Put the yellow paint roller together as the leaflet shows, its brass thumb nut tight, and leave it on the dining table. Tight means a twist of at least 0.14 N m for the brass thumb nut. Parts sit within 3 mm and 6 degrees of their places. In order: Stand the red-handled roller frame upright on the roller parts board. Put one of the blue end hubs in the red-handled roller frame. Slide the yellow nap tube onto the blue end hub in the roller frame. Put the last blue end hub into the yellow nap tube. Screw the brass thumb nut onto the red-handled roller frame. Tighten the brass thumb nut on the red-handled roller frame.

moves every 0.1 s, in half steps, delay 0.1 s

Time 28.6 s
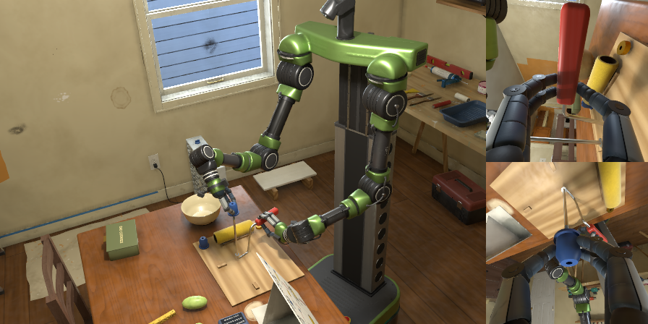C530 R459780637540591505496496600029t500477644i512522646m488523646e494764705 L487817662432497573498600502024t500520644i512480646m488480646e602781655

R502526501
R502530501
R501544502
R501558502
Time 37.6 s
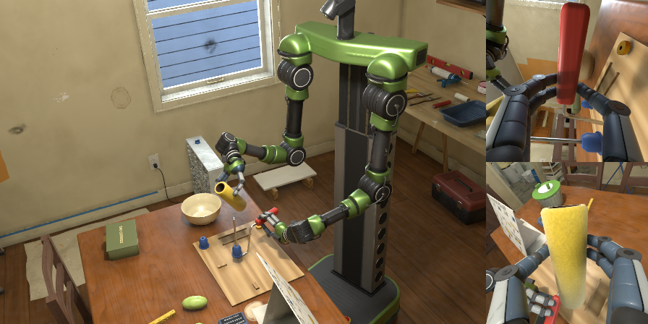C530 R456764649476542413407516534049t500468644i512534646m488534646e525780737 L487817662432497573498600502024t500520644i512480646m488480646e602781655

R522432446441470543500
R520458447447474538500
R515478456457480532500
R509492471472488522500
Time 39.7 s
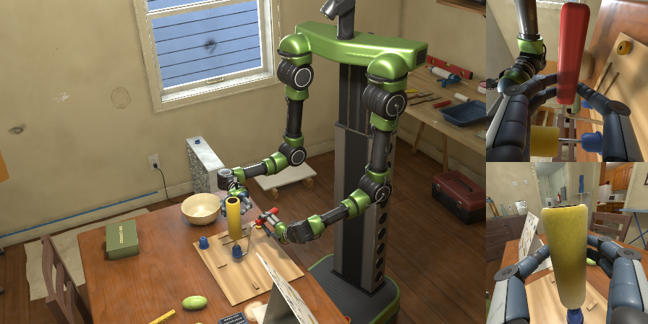C530 R460790639487502401401497513049t500468644i512534646m488534646e526780737 L487817662432497573498600502024t500520644i512480646m488480646e602781655

R499570502
R501556502
R501548502
R501542502
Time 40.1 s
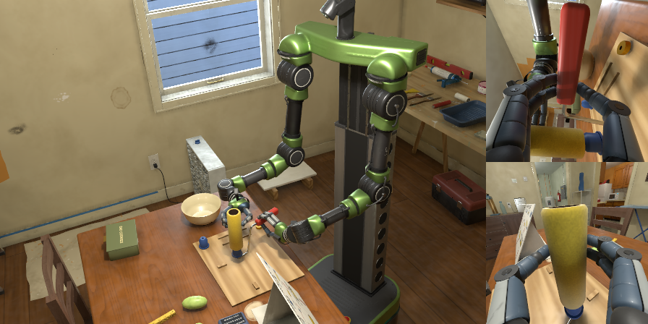C530 R460803639487502401401497513049t500468644i512534647m488534646e524780736 L487817662432497573498600502024t500520644i512480646m488480646e602781655

R501538502
R501530502
R502522501t500523494i500479495m500479495
R502512501t500508499i500493499m500493499
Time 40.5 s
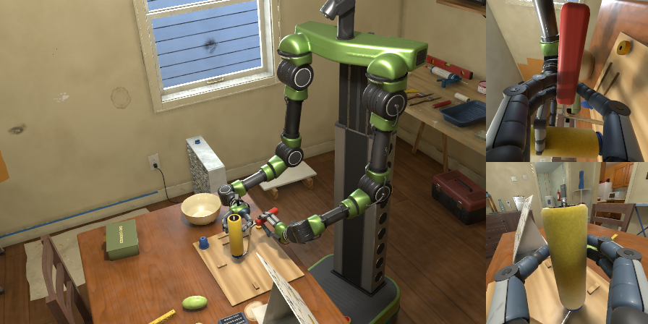C530 R460808639487502401401497513049t500468644i512534646m488534646e522780735 L487817662432497573498600502024t500520644i512480646m488480646e602781655

Rt500499500i500501500m500501500
Rt500498500i500502500m500502500
Rt500497500i500503500m500503500
Rt500497500i500504500m500504500
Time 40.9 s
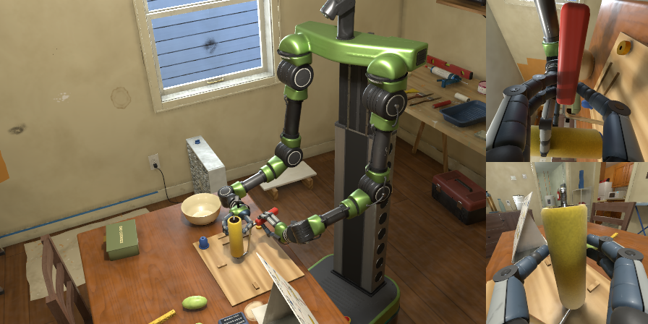C530 R460809639487502401401497513055t500465645i512537647m488537646e522780735 L487817662432497573498600502024t500520644i512480646m488480646e602781655

Rt500492500i500507500m500507500
Rt500493501i500505500m500505500
Ri500503500
hold
Rt500499500
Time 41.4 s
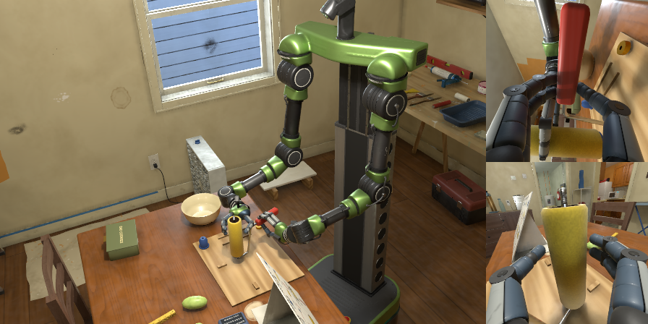C530 R460809639487502401401497513068t500457645i512542647m488542646e522780735 L487817662432497573498600502024t500520644i512480646m488480646e602781655

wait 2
R503498511
R504498524
R507500543
R505502559500504500500t500504500i500496500m500496500
R496508565505514497500t500505500i500495500m500495500
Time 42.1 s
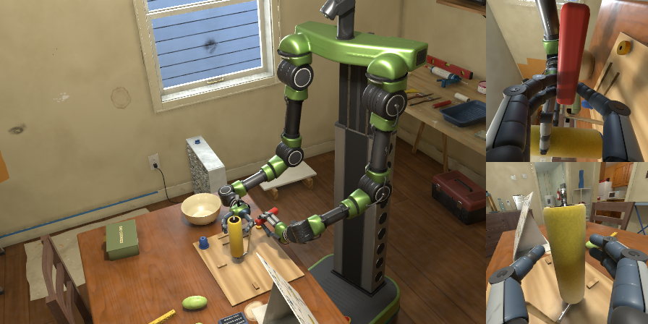C530 R460809643487502401401497513068t500457645i512542647m488542646e525780737 L487817662432497573498600502024t500520644i512480646m488480646e602781655

R482516563510526492500t500505500i500495500m500495500
R461528554516542488500t500504500
R444538548520556485500t500513498i500490499m500490499
R434544541523564481500t500504500i500497500m500497500
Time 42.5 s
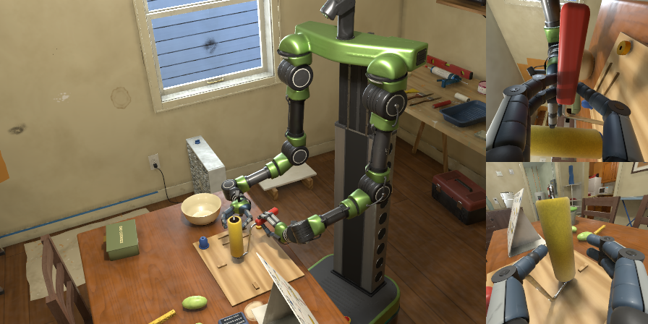C530 R454814654467511406406501533054t500464645i512536647m488536646e533781740 L487817662432497573498600502024t500520644i512480646m488480646e602781655

R428546539526568480500t500498500i500501500m500500501
R426546539526570480500t500494501i500504500m500504500
R424548538526572480500
R426548539523570481500i500501500m500501500
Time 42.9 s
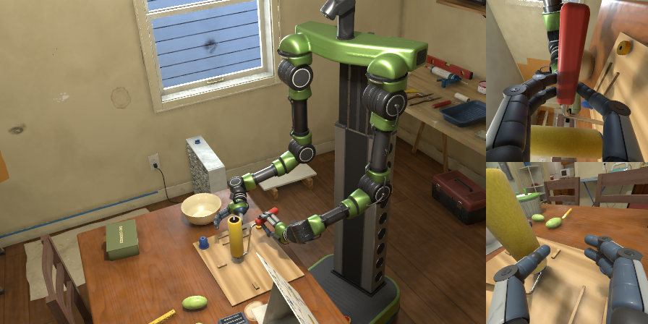C530 R441823661437530428425503567055t500463645i512536646m488536646e540780743 L487817662432497573498600502024t500520644i512480646m488480646e602781655

R430544538521566483500
R444536531518554486500
R459526522513542491500
R476512512
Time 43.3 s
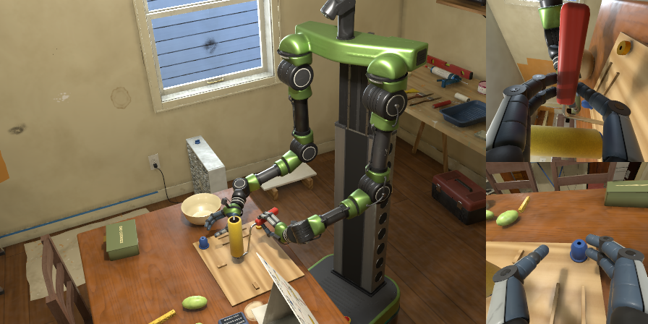C530 R431829666422541453449501586056t500463645i512536646m488536647e540780744 L487817662432497573498600502024t500520644i512480646m488480646e602781655

hold
R498500501501504498500
hold
R502498501
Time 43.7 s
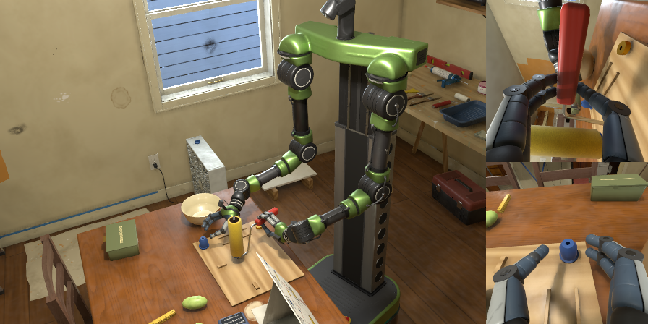C530 R429830668419543460456500590056t500463645i512536646m488536647e539780744 L487817662432497573498600502024t500520644i512480646m488480646e602781655

hold
hold
R500504500
R496510499
R489518495
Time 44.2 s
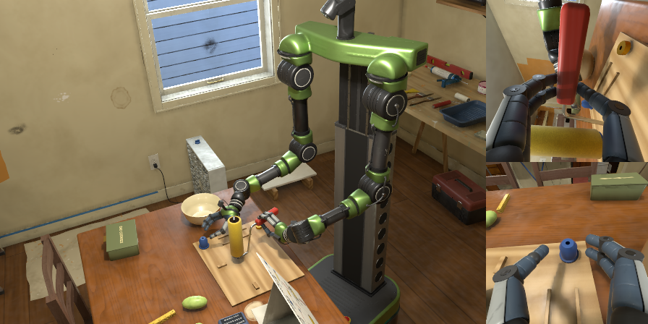C530 R428831668419544460456500590056t500463645i512536646m488536647e539780743 L487817662432497573498600502024t500520644i512480646m488480646e602781655

R485524494
R484532492500502500500
R482534491
R482532491
